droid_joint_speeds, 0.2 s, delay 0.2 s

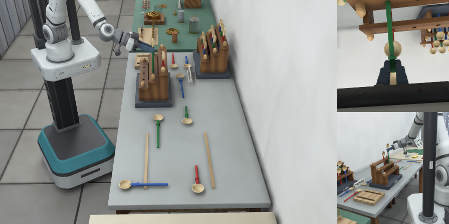R joints -16 20 113 104 42 -130, 614 304 1140, 46 80 -39, -86 50 0, 11. Torso joints 517. Base. Camera 2025 -464 1969, -68 42 -60, 52 85 0

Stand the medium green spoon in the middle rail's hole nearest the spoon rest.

[0.00, 0.30, 0.13, 0.43, 0.15, -0.59, 1.00, 0.000, 0.000, 0.000, 0.00]
